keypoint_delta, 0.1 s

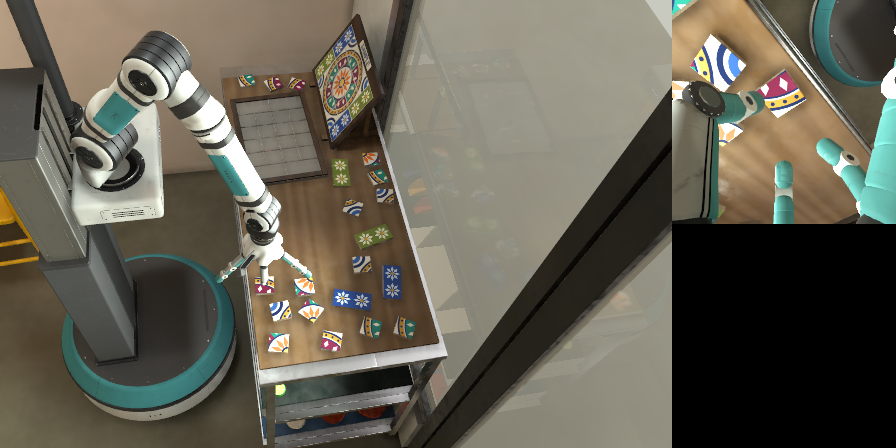R -65 1426 792, 0 100 0, -10 0 99, 64, tips 0 -40 147, 112 -37 129, 24 32 147, -24 32 147, -112 -37 129. Base. Camera 1539, 7 83 55, 100 -9 0

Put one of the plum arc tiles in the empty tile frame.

R500508500500499496499499505i500500500m500500499r500500499l500500500 B500500500
